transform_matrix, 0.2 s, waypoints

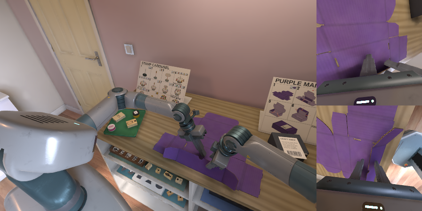R 528 -108 52, 11 32 -94, -98 -13 -16, 40. L 572 -49 15, 6 -46 -88, 9 -88 47, 0. Base. Camera 75 -257 755, 57 54 -62, 63 -77 -10
right matrix: 0.174 -0.978 0.112 0.528 -0.937 -0.130 0.325 -0.108 -0.303 -0.161 -0.939 0.052; gripper: 0.040
left matrix: 0.994 0.088 0.057 0.572 0.104 -0.880 -0.463 -0.049 0.010 0.466 -0.885 0.015; gripper: 0.000
base: 0.000 0.000 0.000

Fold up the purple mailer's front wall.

right matrix: 0.475 -0.877 0.072 0.469 -0.843 -0.430 0.324 -0.149 -0.253 -0.215 -0.943 0.094; gripper: 0.025
left matrix: 0.996 0.077 0.043 0.570 0.088 -0.890 -0.448 -0.050 0.003 0.450 -0.893 -0.001
base: 0.000 -0.001 0.000
